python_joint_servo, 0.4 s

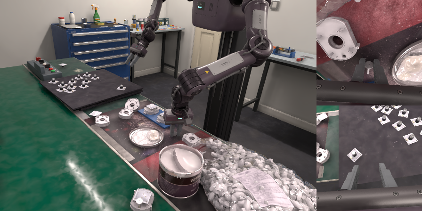R joints 38 85 -90 124 3 -32 -100, 426 -286 152, 66 12 -74, 18 -98 0, 42. L joints 31 40 -41 61 -74 -25 -20, 462 299 16, -7 -20 -98, 95 -31 0, 18. Torso joints 832. Base. Camera 949 965 557, -46 -77 -45, -87 49 5
right.servo_j([0.670, 1.479, -1.564, 2.161, 0.057, -0.564, -1.739])
right.gripper.move(0.042)
left.servo_j([0.549, 0.697, -0.720, 1.073, -1.299, -0.438, -0.348])
left.gripper.move(0.018)
torso.move(0.832)
base.move(0.000, 0.000, 0.000)

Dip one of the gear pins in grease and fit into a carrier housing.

right.servo_j([0.672, 1.482, -1.563, 2.165, 0.053, -0.565, -1.737])
left.servo_j([0.583, 0.763, -0.748, 1.193, -1.369, -0.399, -0.232])
left.gripper.move(0.012)
torso.move(0.831)
